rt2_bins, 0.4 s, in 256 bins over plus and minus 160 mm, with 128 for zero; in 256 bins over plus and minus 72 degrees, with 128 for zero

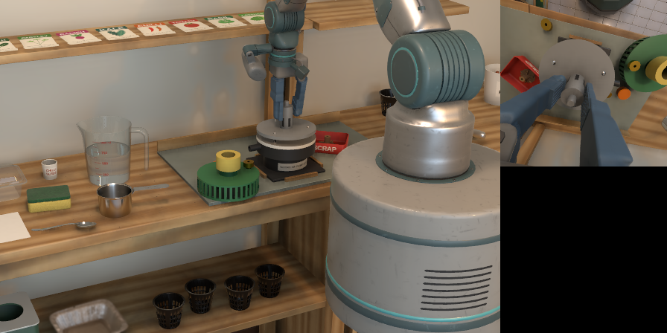R 643 144 153, 5 0 -100, -24 97 -2, 31. Base. Camera -1252 515 867, 90 -14 -41, -15 -99 2

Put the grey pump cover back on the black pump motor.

0 128 128 122 128 128 128 198 128 128 128
